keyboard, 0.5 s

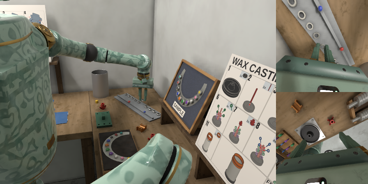R 35 432 252, 0 100 0, -6 0 -100, 110. L 31 525 1138, -1 100 -1, -98 -1 19, 17. Base. Camera 1394, 0 39 92, 100 -1 0

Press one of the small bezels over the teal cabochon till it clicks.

L> a4 r12 s13 e1 x17
